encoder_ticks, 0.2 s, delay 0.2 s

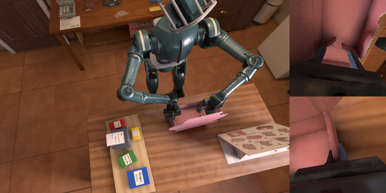R joints 86 30 -113 109 49 -67 93, 469 -98 886, 44 0 -90, 1 -100 0, 9. L joints 91 32 -103 96 89 -77 -29, 469 121 946, 2 0 -100, -100 6 -2, 69. Torso joints 444. Base. Camera 699 -326 1984, -39 7 -92, 22 98 -2
3024,2390,757,3293,2607,1291,3108,9,3080,2411,877,3141,3058,1173,1719,69,444,0,0,2048

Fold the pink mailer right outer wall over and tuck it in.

3002,2385,745,3275,2576,1313,3117,23,3068,2408,872,3133,3061,1180,1709,68,441,0,0,2048
